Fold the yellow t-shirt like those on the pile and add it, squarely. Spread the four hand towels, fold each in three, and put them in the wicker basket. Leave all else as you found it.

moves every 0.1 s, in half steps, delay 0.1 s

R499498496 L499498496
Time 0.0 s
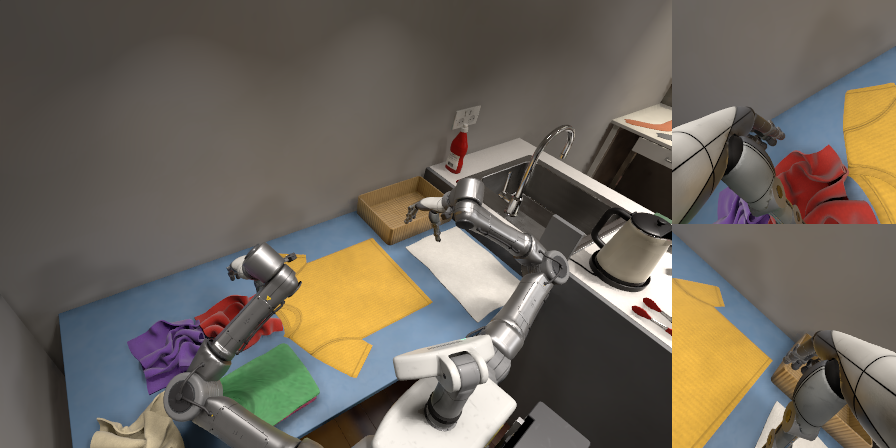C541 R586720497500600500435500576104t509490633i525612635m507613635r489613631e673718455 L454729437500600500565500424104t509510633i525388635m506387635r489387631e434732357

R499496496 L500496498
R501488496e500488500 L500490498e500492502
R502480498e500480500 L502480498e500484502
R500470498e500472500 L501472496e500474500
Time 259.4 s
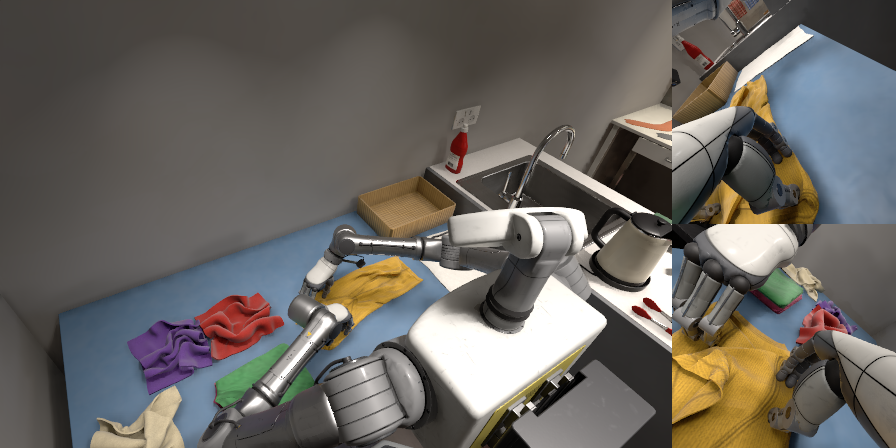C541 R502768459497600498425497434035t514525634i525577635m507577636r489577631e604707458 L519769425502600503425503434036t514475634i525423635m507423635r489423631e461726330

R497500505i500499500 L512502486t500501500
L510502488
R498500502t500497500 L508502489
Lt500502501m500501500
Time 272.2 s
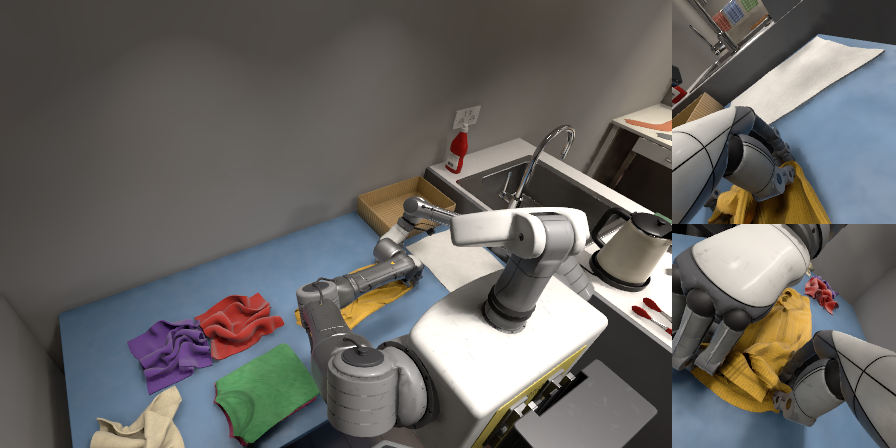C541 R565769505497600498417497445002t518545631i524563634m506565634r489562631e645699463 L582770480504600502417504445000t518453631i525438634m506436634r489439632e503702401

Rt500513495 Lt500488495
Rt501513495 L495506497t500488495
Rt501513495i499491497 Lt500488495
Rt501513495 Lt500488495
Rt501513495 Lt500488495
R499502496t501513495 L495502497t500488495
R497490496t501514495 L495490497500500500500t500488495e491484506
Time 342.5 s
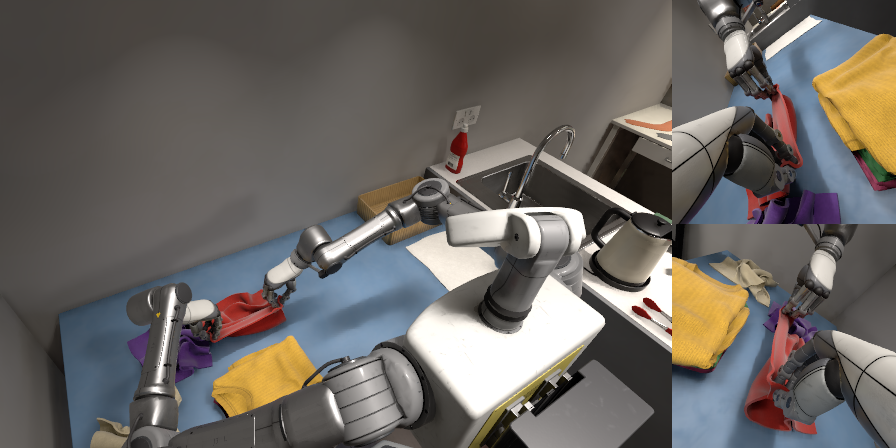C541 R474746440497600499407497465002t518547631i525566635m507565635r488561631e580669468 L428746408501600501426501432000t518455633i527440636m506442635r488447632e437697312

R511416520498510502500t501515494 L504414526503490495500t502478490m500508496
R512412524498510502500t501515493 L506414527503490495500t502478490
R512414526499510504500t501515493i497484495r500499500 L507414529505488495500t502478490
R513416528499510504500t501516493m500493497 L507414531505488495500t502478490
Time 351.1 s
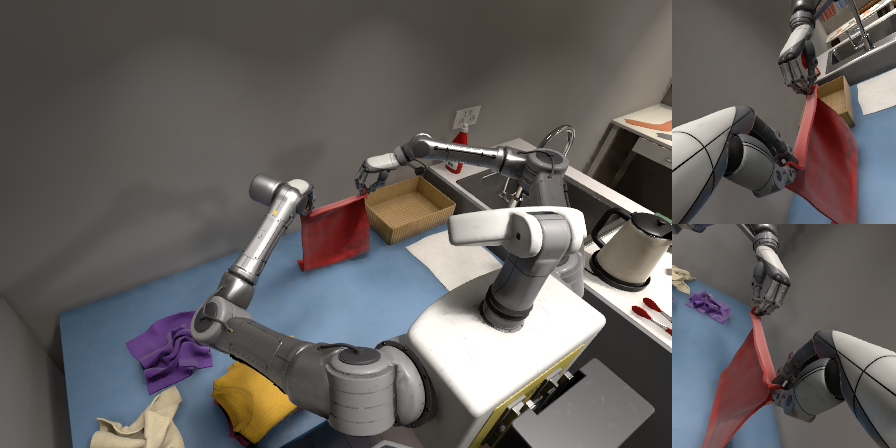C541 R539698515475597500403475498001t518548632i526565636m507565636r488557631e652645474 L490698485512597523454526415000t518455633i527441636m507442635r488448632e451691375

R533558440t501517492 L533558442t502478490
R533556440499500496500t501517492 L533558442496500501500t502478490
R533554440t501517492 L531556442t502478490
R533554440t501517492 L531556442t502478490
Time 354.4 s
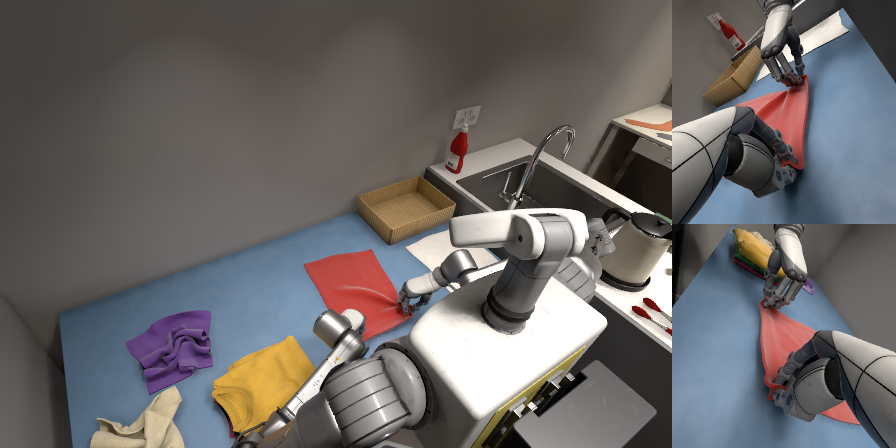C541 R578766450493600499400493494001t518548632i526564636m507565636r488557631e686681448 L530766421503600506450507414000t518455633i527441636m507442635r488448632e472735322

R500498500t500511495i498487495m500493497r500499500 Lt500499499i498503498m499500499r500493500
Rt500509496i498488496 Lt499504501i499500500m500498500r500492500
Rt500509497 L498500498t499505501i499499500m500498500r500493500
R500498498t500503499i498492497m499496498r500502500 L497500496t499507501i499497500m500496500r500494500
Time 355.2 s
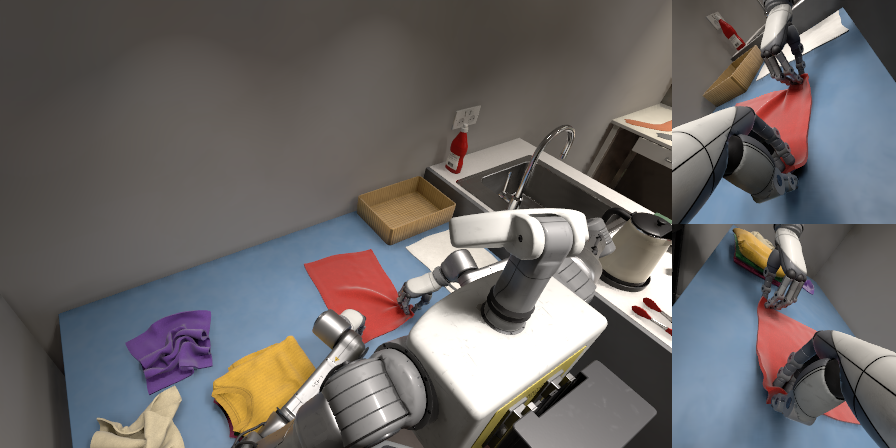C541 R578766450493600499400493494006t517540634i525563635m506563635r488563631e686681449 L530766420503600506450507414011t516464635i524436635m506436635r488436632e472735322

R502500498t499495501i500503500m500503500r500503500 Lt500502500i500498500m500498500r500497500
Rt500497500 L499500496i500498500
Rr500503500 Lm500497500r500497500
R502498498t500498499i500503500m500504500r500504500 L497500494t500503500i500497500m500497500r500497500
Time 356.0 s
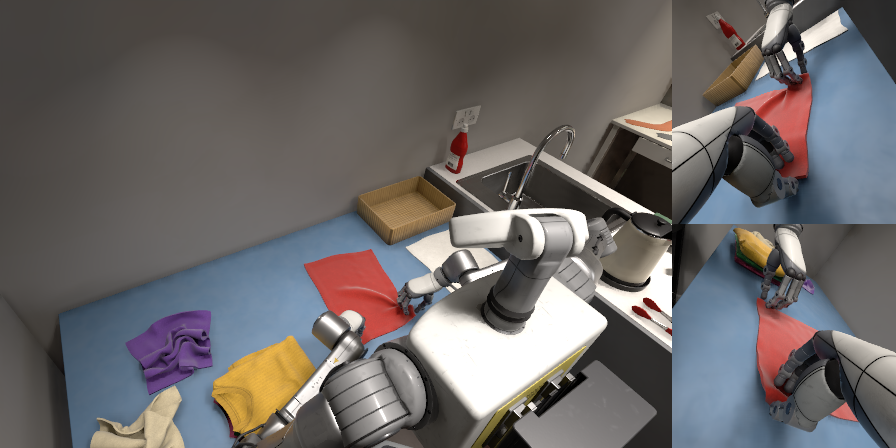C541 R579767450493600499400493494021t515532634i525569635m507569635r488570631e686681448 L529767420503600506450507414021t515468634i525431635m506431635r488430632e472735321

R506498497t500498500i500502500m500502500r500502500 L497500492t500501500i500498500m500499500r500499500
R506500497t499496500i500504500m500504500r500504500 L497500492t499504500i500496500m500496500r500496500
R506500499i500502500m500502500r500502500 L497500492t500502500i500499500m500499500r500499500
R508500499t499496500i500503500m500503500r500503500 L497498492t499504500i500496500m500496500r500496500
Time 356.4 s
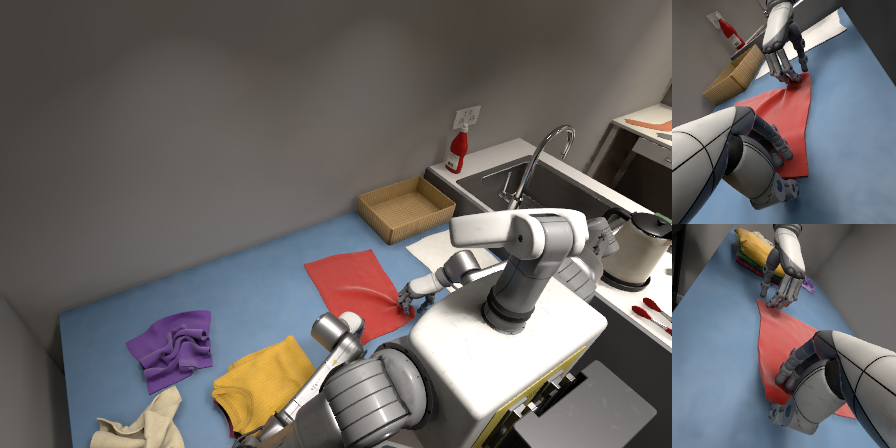C541 R581767450493600499400493494028t515529634i525573635m507573635r488574631e687680448 L529767419503600506450507414027t515471634i525428635m506428635r488427632e471735320

R508498499t500498500 L497498492t500501500i500499500m500499500r500499500
R508498497t500498500i500503500m500503500r500503500 L497498492t500503500i500497500m500496500r500497500
R508498497t500498500 L494498491t500501500i500499500m500499500
R512498498i500502500 L494498489t500503500i500497500m500497500r500497500
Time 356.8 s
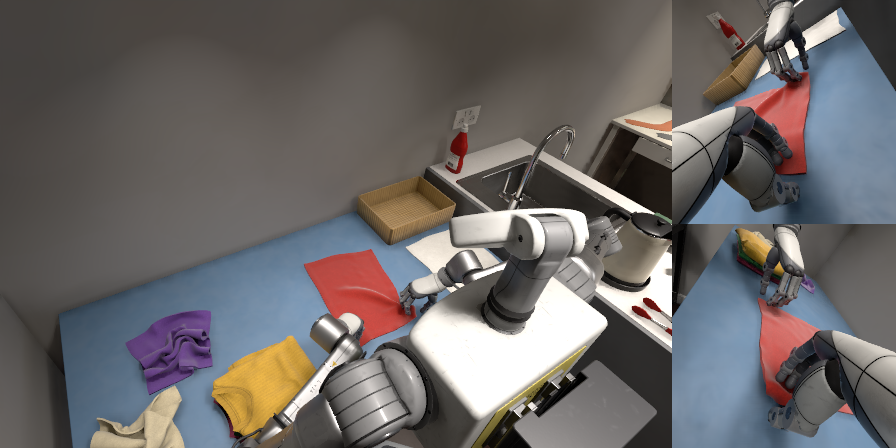C541 R582767450493600499400493494034t515526634i525576635m507576635r488577631e688679447 L528767417503600506450507414033t515474634i525425635m507424636r488424632e471734319

R518498499t500498500i500502500m500502500r500502500 L492500485m500499500r500499500
R526498500 L491500483t500503500i500498500m500498500r500498500
R528498500t500498500 L491500481
R530498497 L489498480i500499500
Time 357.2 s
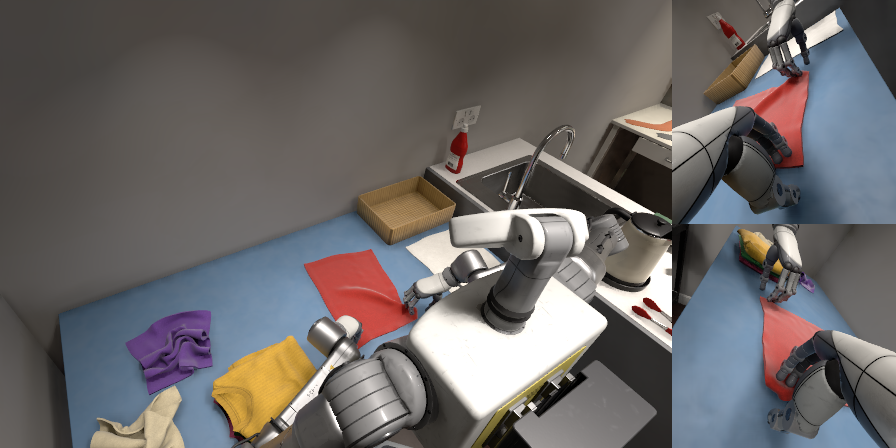C541 R587767451493600500400493494038t514524634i525578635m507578635r488579631e690676446 L527767415503600506450507414038t514476634i525422635m507423636r488422632e470733316

R526498498 L489498481m500499500
R520496499 L491494483
R514486500 L492486487
R512470498 L492472487
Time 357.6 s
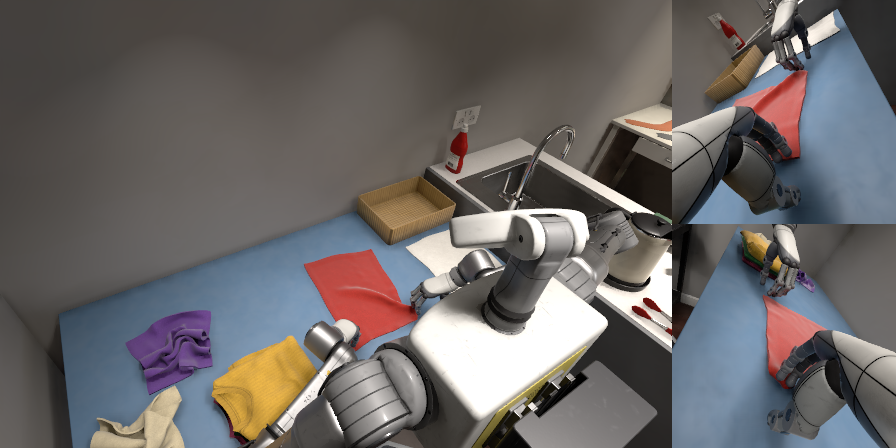C541 R592766451493600500400493494039t514523634i525578635m507579635r488579631e693672444 L525766411503600506450507414039t514477634i525422635m507421636r488421632e468732312

R510458498 L494458489
R504454497 L497454492
R500456498 L497458496
R498462500500502498500 L496462501500498500500
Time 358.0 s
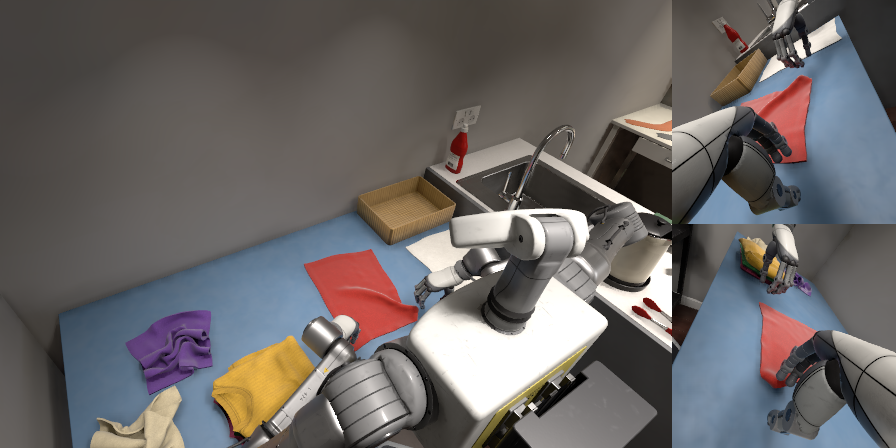C541 R594758451493600500400493494039t514523634i525578635m507579635r488579631e695664444 L524758410503600506450507414039t514477634i525422635m507421636r488421632e465730312

R494466503500504498500 L497466505500496500500
R493468507500506498500 L495468509498492500500
R490468512500510500500 L494468515498490500500
R486468516502512498500 L493468519498488500500
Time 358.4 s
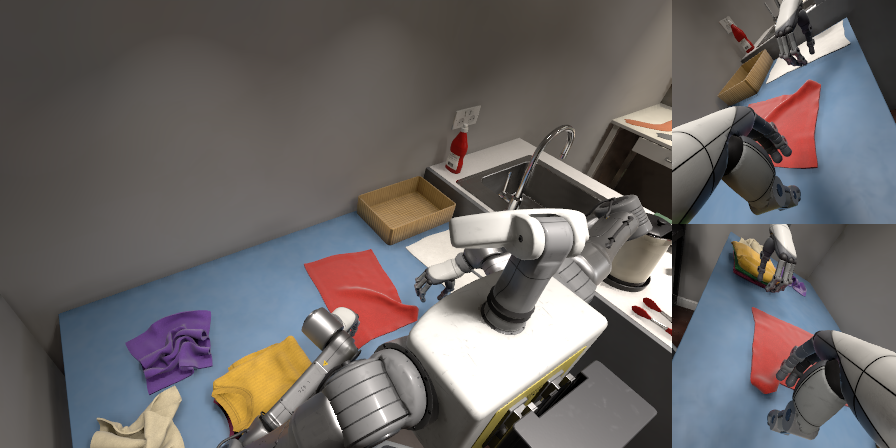C541 R593751453494600500400494498039t514523634i525578635m507579635r488579631e695659445 L523751412503600505453506412039t514477634i525422635m507421636r488421632e464730316

R483468519502514498500 L492470524498486500500
R479468523500516498500 L488470526498484502500
R476470526499518496500 L487470530496482503500
R472472529501522496500 L488472536496478503500
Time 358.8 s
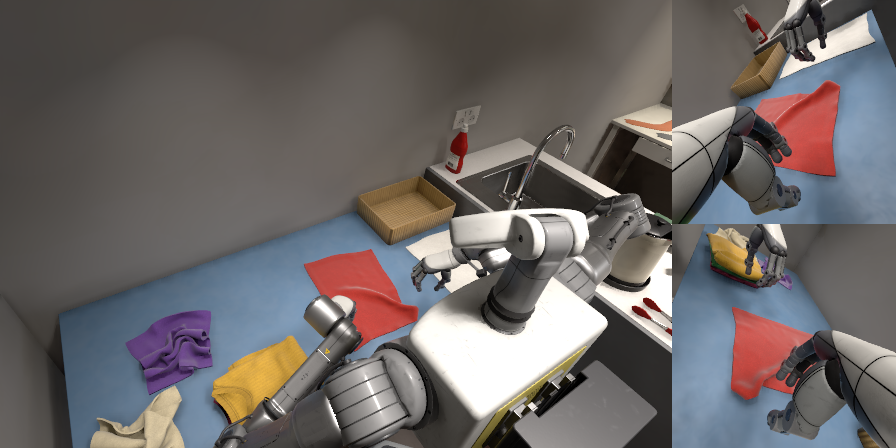C541 R589745458496600500400496509039t514523634i525578635m507579635r488579631e695658445 L521745417502600504463504407039t514477634i525422635m507421636r488421632e465730324

R471474533501524496500 L486474541496476501500
R469474537499526496500 L485474545496474501500
R464474540499526494500 L483474549494474501500
R460474543499528494500e461524533 L484476553494472503500
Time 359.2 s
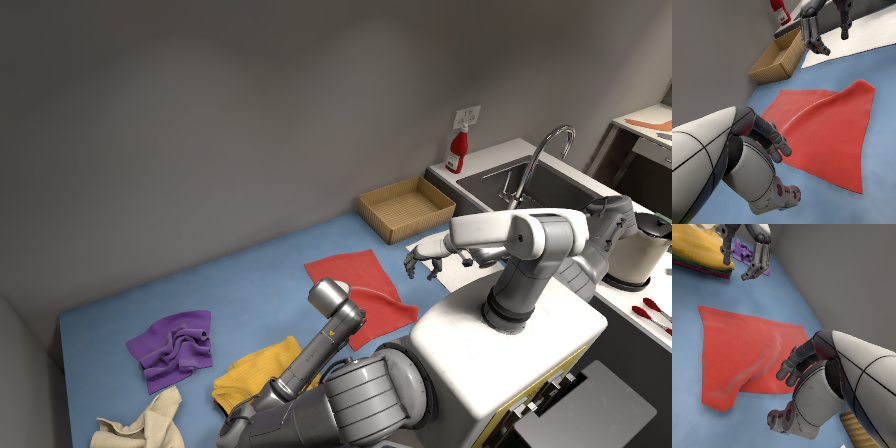C541 R583740465499600500404499527039t514523634i525578635m507579635r488579631e691661449 L518740426501600501480501402039t514477634i525422635m507421636r488421632e468731335

R458476545499530494500e459528533 L483478557494468503500
R455478548499534494500e453532536 L481478562496466501500
R453480550499536494500e445532539 L482480566496466501500
R448480555499536494500 L481480570494464501500
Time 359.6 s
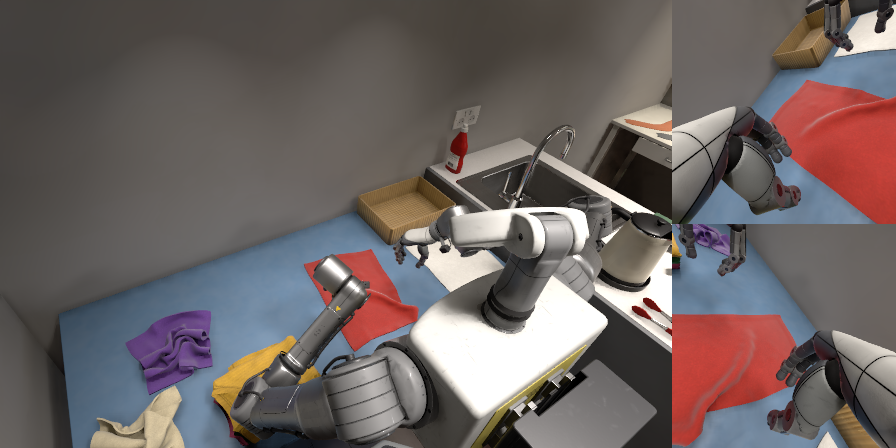C541 R574735476504600497413504548039t514523634i525578635m507579635r488579631e683667455 L514736439501600496504496400039t514477634i525422635m507421636r488421632e473729350

R449484551499534494500 L482484568494464501500
R458488541499528496500 L484488555496470501500
R472490527500520498500 L489492536498480500500
R487494510 L494494515
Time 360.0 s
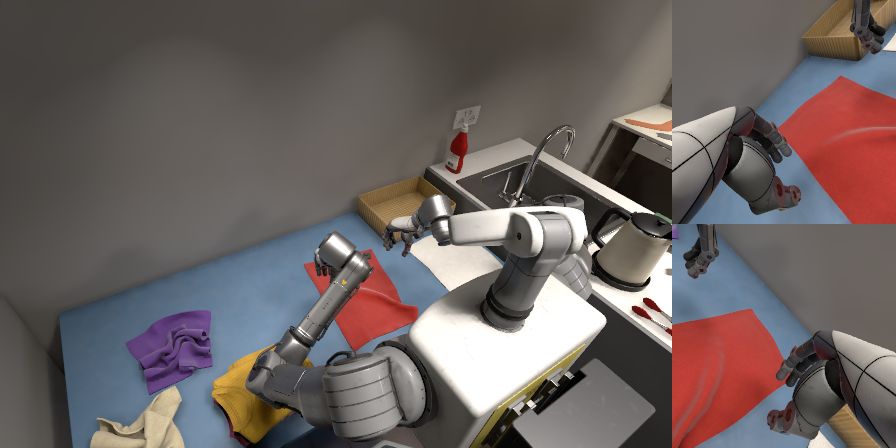C541 R565733486506600494426509567039t514523634i525578635m507579635r488579631e670673463 L510733453503600491527491404039t514477634i525422635m507421636r488421632e479726365

hold
L499498496
hold
hold
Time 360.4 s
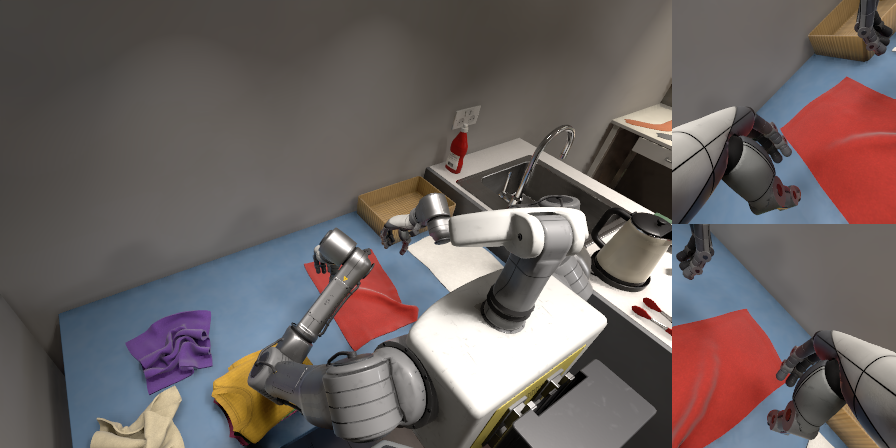C541 R564732487506600494427508568039t514523634i525578635m507579635r488579631e668674464 L510733454503600492529491405039t514477634i525422635m507421636r488421632e480725367

hold
R498498498 L497500496
L495498497
R497498496
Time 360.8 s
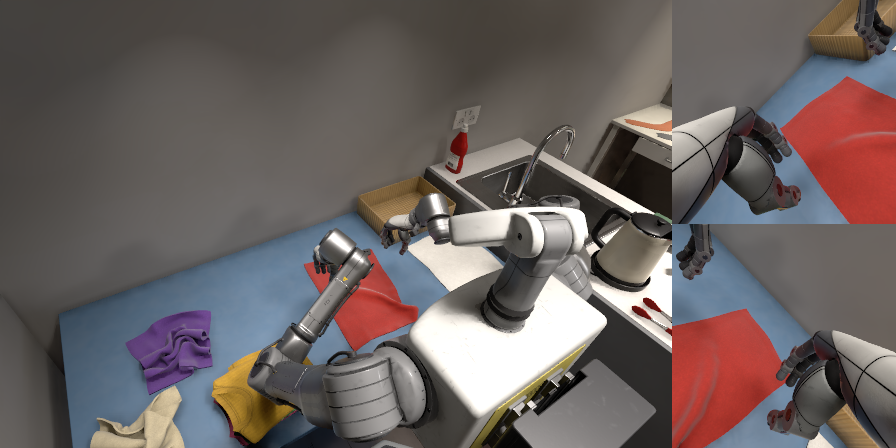C541 R563733487506600494427508568039t514523634i525578635m507579635r488579631e668674464 L510733454503600492528491405039t514477634i525422635m507421636r488421632e480725367

hold
hold
R492506511502504500500 L492508515502496500500
R484516527502510502500 L486518539504494499500
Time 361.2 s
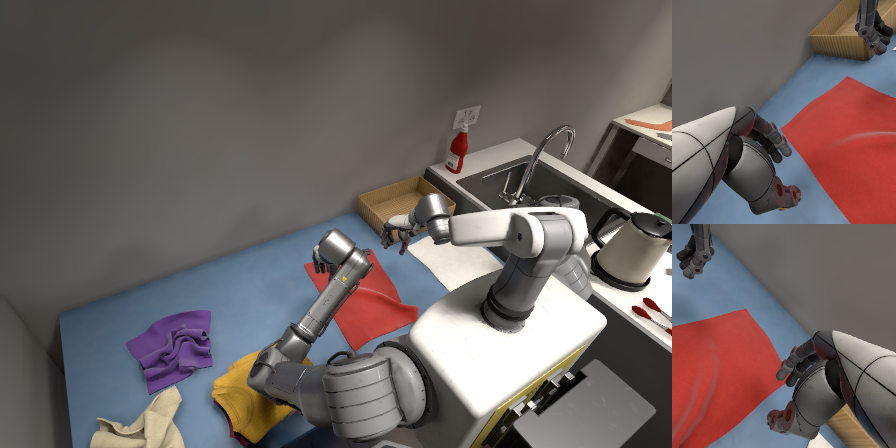C541 R563733487506600494428508568039t514523634i525578635m507579635r488579631e668674464 L509733454503600492529491405039t514477634i525422635m507421636r488421632e479725367

R476528542503514504500 L478528564504494501500
R472536551505518503500 L472534579507492503500
R470540553507520503500 L471538584507490503500e503476534
R472538551507518505500t500501500m500499500r500499500 L472538579509492503500t500499500i500501500m500501500e488464536
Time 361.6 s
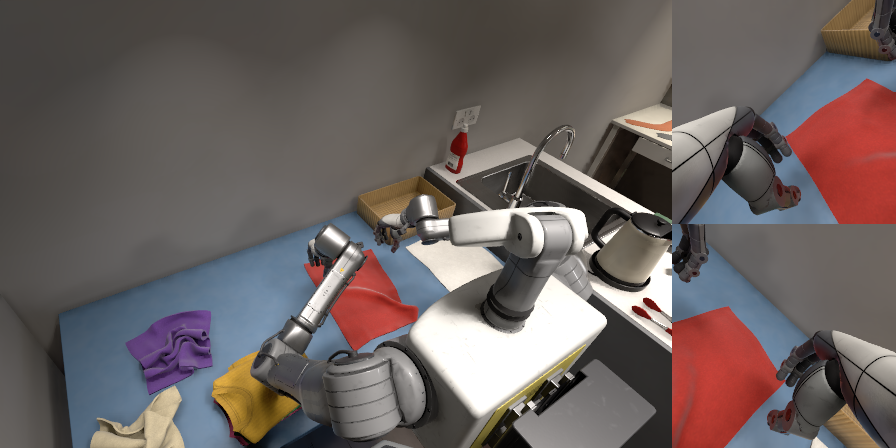C541 R558739497504600496435506576039t514523634i525578635m507579635r488579631e662680465 L505740469502600494534494406040t514477634i525422635m507421636r488421632e481723371

R475536544507518505500 L473536571509492503500e489466534
R478536540507516503500 L475536563509492503500e493468533
R479536536505514503500 L480534556506492501500e497470533
R481536531505514503500 L481534549506494501500e505476530
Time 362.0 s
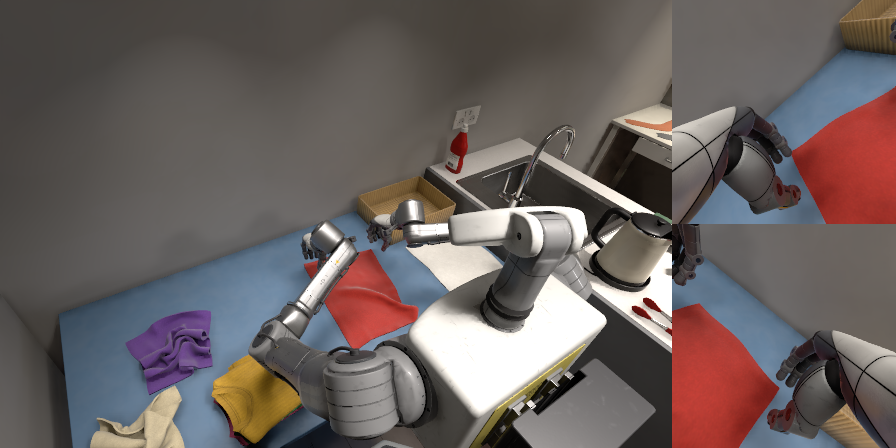C541 R553748507501600499445502584038t514524634i525578635m507578635r488578631e654688465 L499748484500600498539498408038t514476634i525422635m507422636r488421632e479716379

R486536527506514501500 L486534541506494501500
R489534520506512501500 L489534532506494501500
R490532514504510501500 L492534524506494501500
R491532509502508502500 L495534517
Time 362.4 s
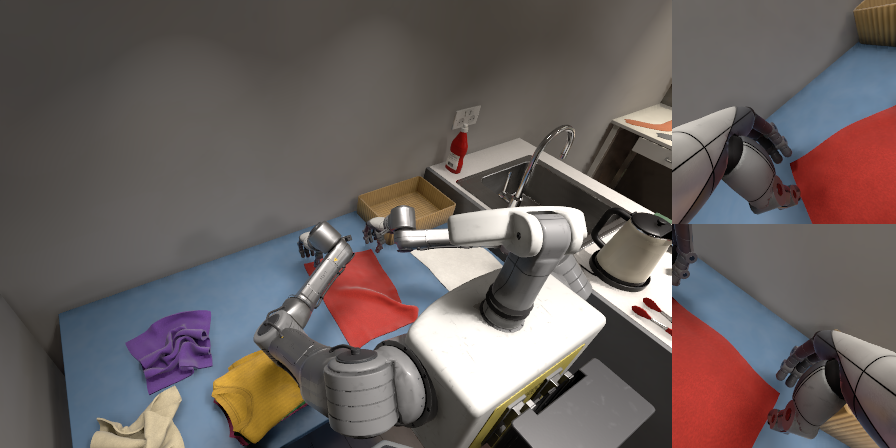C541 R550756513500600501453499588038t514524634i525578635m507578635r488578631e648695464 L496756493500600500543500410038t514476634i525423635m507422636r488421632e482712384

R495532507502508502500 L496532513504496501500
R497532505504506501500 L498532511504496501500
R497530505504506501500e485518492 L497532507
R496530503502506502500 L497530505502498502500
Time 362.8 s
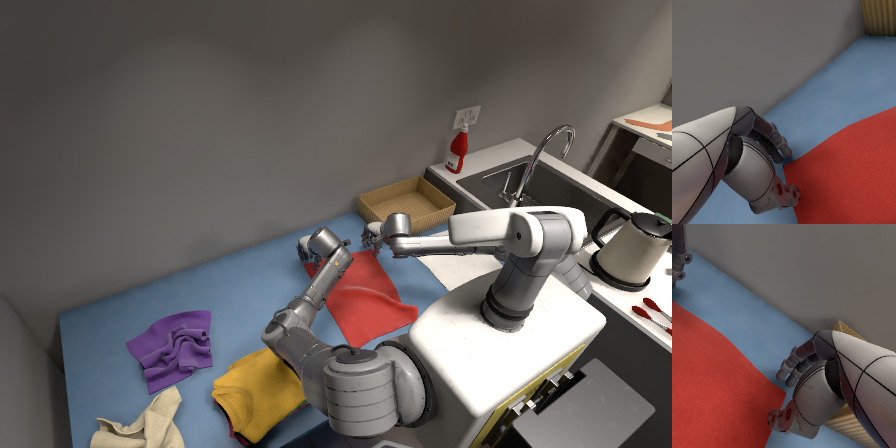C541 R549764515499600503458497591038t514524634i525578635m507578635r488578631e644701462 L495764496499600502546503411038t514476634i525423635m507422636r488421632e486713385

R498524500 L498522502
R500516498 L500516500502498500500
R499506496
L499500496
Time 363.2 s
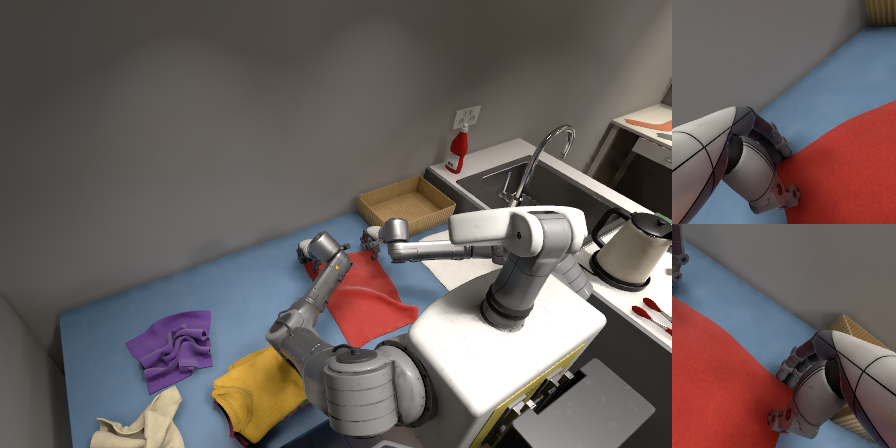C541 R548768516499600503460497591038t514524634i525578635m507578635r488578631e643703461 L495768497499600503547503412038t514476634i525423635m507422636r488421632e488714386

hold
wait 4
R502496498 L501496496
hold
hold
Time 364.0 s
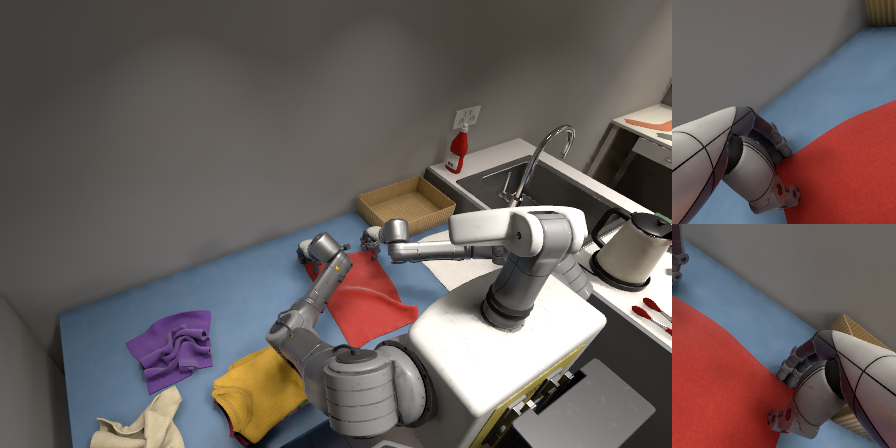C541 R549768516499600503460497591038t514524634i525578635m507578635r488578631e643703461 L495768497499600503547504412038t514476634i525423635m507422636r488421632e488714386

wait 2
L500500498
R499500496
L500500498
R500500498 L499500496
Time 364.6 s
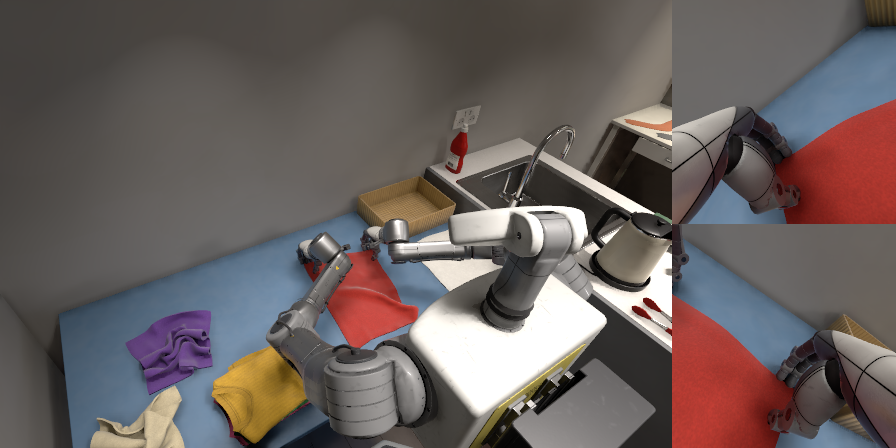C541 R549768516499600503460497591038t514524634i525578635m507578635r488578631e643703461 L495768497499600503547504412038t514476634i525423635m507422636r488421632e489714386

L499500496
R498498500 L498500498
R496498503
R495500509 L498500500
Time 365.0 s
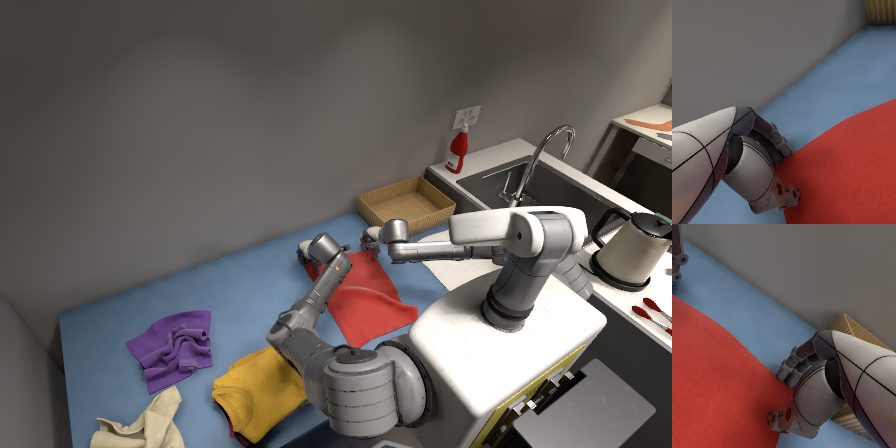C541 R548768516499600503460497591038t514524634i525578635m507578635r488578631e643703461 L495769497499600503547504412038t514476634i525423635m507422636r488421632e489714386

R492500513500498500500 L498500500
R490498516500496500500 L496500503
R491498518 L496500503
R491498518502496500500 L496498503
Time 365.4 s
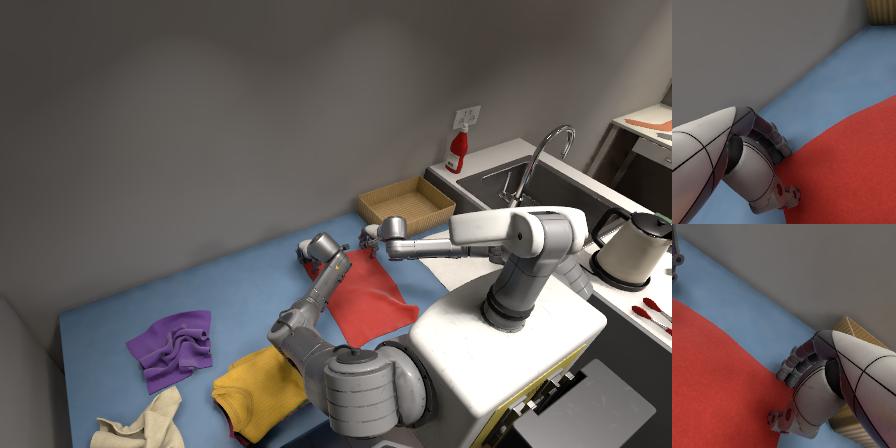C541 R547769519499600503458497591038t514523634i525578635m507578635r488578631e640703462 L495769498499600503547503412038t514477634i525423635m507422636r488421632e489714386

R490500516 L496500503
R492500515502498500500 L496500503
R493500517500498500500 L498500502t500500499
R491500518500496500500 L498502502
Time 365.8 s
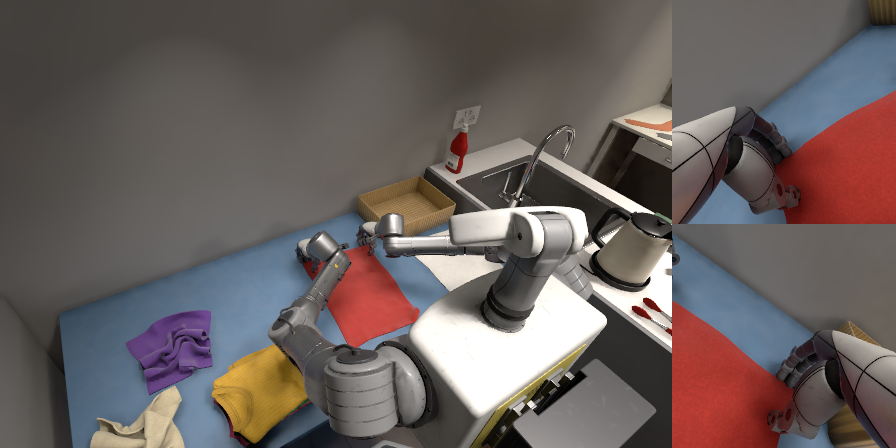C541 R545769523499600503456497590039t514523634i525578635m507578635r488578631e637702463 L494769499499600503547503412038t514477634i525423635m507423636r488421632e489713387

R491500518 L496500503500502500500
R492500515502498502500 L496500503
R494498511502498502500 Lm500499500
R497498505t500502500 L498500500
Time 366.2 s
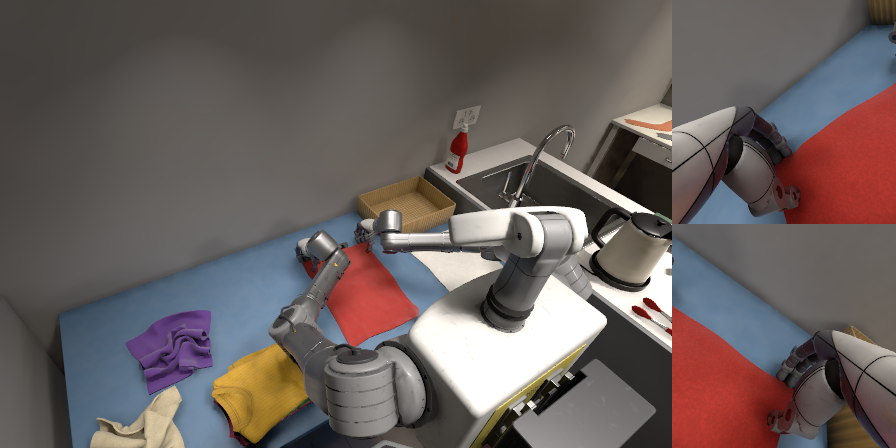C541 R543769527499600503454497589039t514522634i525578635m507578635r488578631e634701464 L494769500499600503546503411038t514477633i525423635m507423635r488421632e490712388

R498500502 Lt500499501
Lt500498500i500502500m500501500r500503500
Rt500502500 Lt500493499i500504499m500502499r500507500
Lt501490498i500506499m500504499
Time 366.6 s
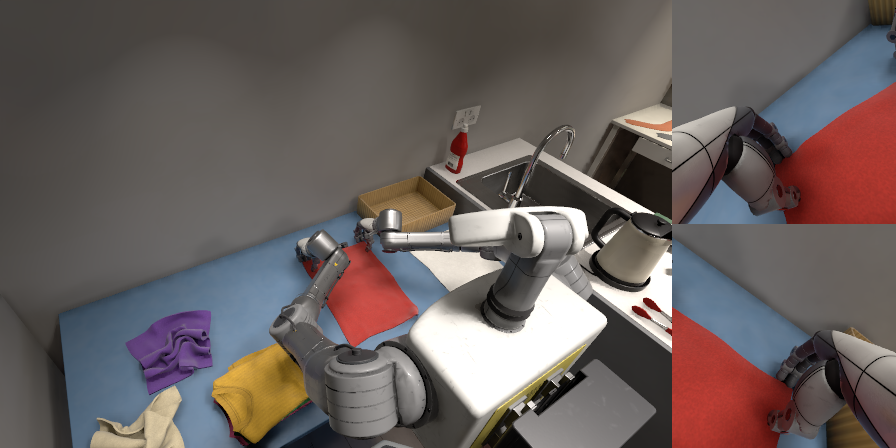C541 R543769528499600503454496589039t514523634i525578635m507578635r488578631e634701464 L494769500499600503546503411038t514477634i525423635m507423635r488423632e490712389

Rt500502500 Lt500493499i500504499r500505500
R499498496 Lt500498500i500501500m500501500
Rt500502500 L499498496t499502501m500501501r500502500
Rt500502500 L499500496r500502500
R500500498t500503500i500499500 L500502498
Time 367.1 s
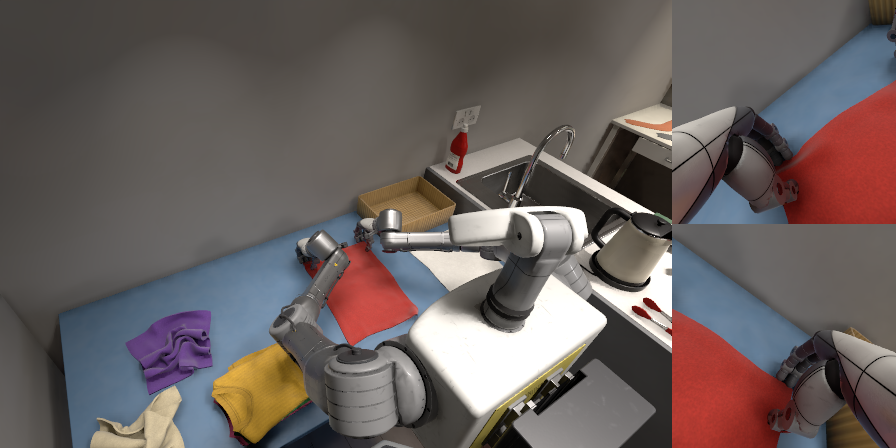C541 R543769528499600503454496589038t514524634i525578635m507578635r488578631e634701464 L494769500499600503546503411027t515470633i525427635m507426635r488429632e490712388

R499502496r500497500 L501504496t499502501i500499501r500500499
R499502494t501512498i499494499m500497500r500495500 L501504494i500498501r500496500
R501502494t502521495i499489498m500494499r500495500 L501504492t500499500i500499500m500501500r500498500
R501502494t502526492i499486497m499492498r500496500 L503506491t500494499i500504499m500503499r500502500
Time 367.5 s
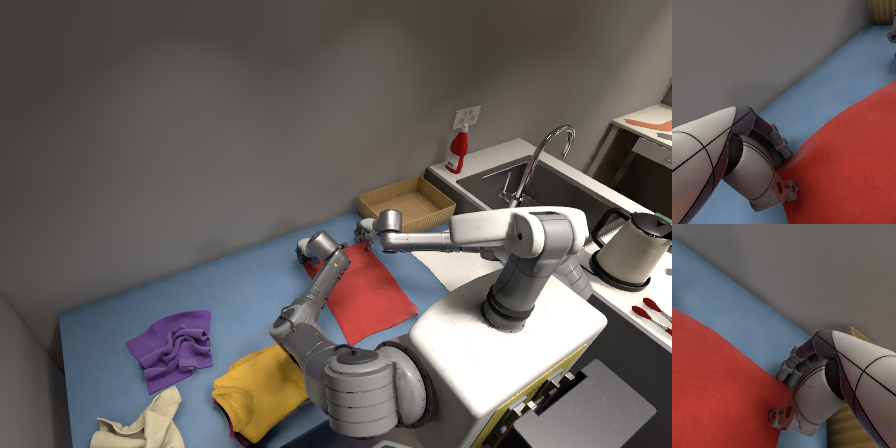C541 R543769527499600503454496589030t515530634i524575635m507576635r488575631e634701464 L494769500499600503546503411027t515469633i525426635m507427635r488428631e490712388

R501502494t501520493i499488497m499492498r500496500 L503506491t501487497i499509498m500505499
R503502493t500512496i499492498m500494499r500496500 L503504491t502480494i499513497m500507498
R503502493t499508497i499493498m500495499r500496500 L501504492t501481494i499511497m500506499r500502500
R503502493t499508497i500493498r500497500 L501504494t500487495i499508498m500506499r500503500
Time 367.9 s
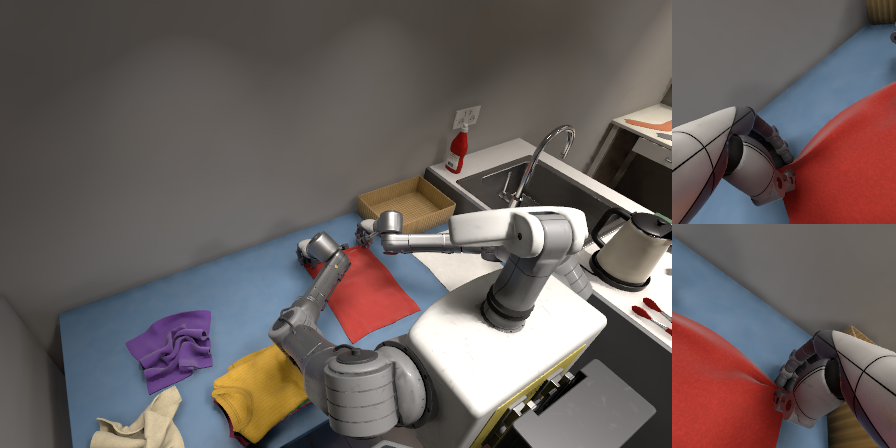C541 R544769526498600504454496589004t518547629i524566633m506569633r488570631e635701463 L494770499499600503546503411006t518456630i524435633m507432634r488431631e490713387

R503504491t500509497i500492498m500495500r500497500 L503504491t500490496i499508498r500504500
R503504491t500509497 L503504491t500489496m500506499
R503504491t500509497i499491498r500498500 L503504491t500489496i499509497r500503500
R503506491t500510496i499490497m500495499r500497500 L503504491t500488496i499510497m499506499
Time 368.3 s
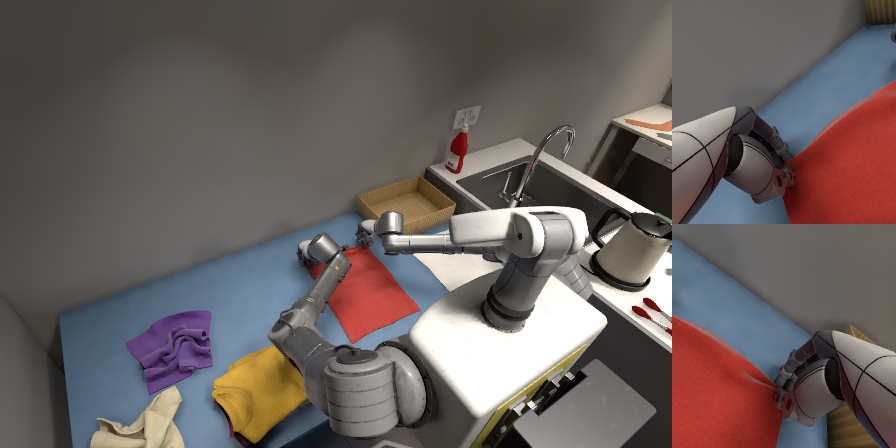C541 R544769526498600504454496589002t518548630i524565634m506567634r488566631e636702463 L495770498498600504546504411003t518454630i524435634m507435634r488435631e490714386

R503506491t500511496m500495499 L503506491t500488495r500502500
R503506491t500511496i499490497m500494499r500498500 L501506492t500487495i499511497m499506498r500502500
R503506491t500511496i499489497 L501506492t500487495m500507498r500502500
R502506489t500512495r500498500 L503506491t500487495i499512496
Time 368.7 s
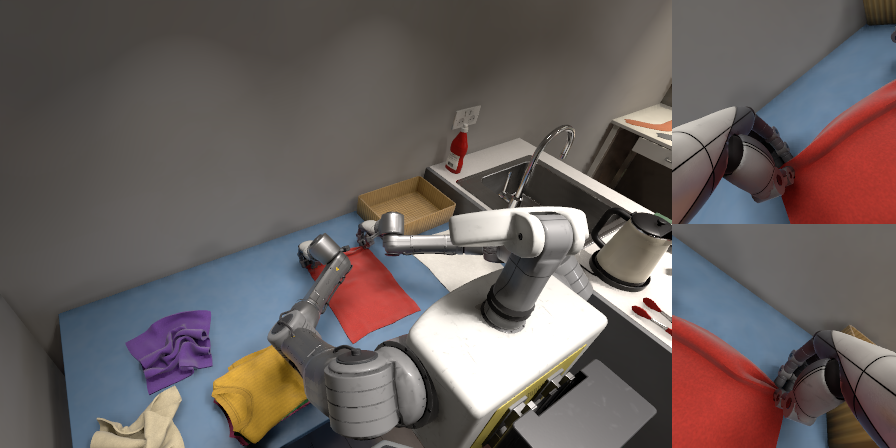C541 R545769525498600504454495589001t518548630i524565634m506565634r488563631e637702463 L495770497498600504546504411002t518454631i524436634m506436634r488438631e489715386

R503506491t500513495i499488496m500494498 Lt501486494r500502500
Rt500513495 L501504494t501486494m500507498
Rt500513494r500499500 Lt501486494i499512496
Rt501514494i498488496r500499500 Lt501485494
Rt501514494m499493498 L499506496t501485494i499513496r500501500
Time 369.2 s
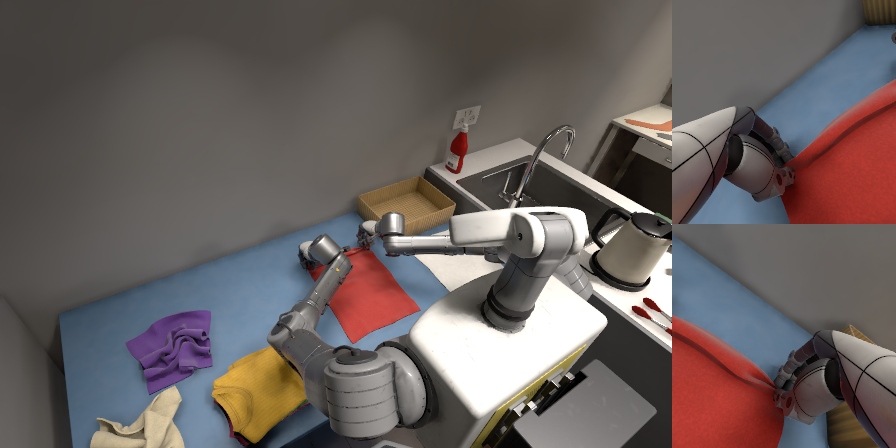C541 R545769524498600504454495589001t518548631i525565635m507565634r488561631e637702463 L496769497499600504546504411001t518454631i524436635m506437635r488440631e489715385

R501504494t500513494 Lt501485494
Rt501514494i498487496r500499500 Lt501484493m500507497
Rt501514494 Lt501484493i498513495r500501500
Rt501515494 Lt501484493
R502506498t501515494i499487495m500493498r500499500 Lt501484493m499507497
Rt501515494 Lt501484493
R503496495t501515493i499486495 L501496494500500502500t501484493
